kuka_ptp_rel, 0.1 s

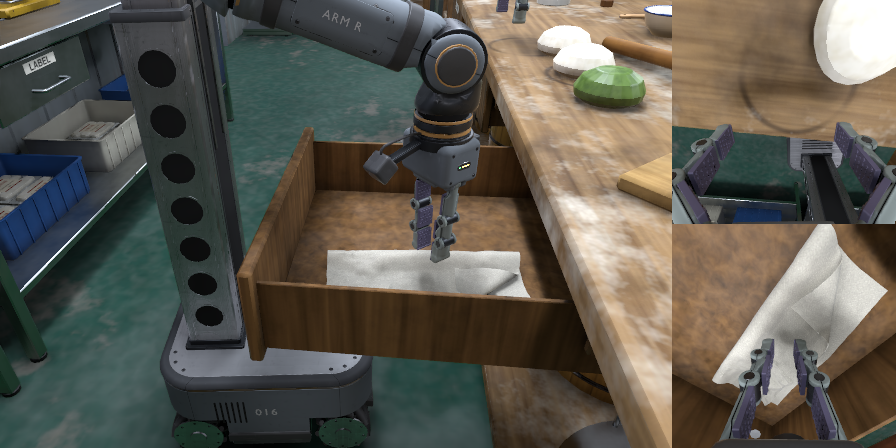R joints -25 31 93 30 -68 -30, 281 -376 708, 0 0 -100, 53 -85 0, 22. L joints 22 0 78 0 -99 0, 532 216 855, 0 0 -100, 0 -100 0, 106. Torso joints 805. Camera 164 -908 1079, 0 84 -54, 100 -1 -3

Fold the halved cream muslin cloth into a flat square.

R: PTP_REL {A1 1.50, A2 -0.67, A3 -0.93, A4 -0.42, A5 -1.02, A6 -2.37}
R: GRIP(20.1)
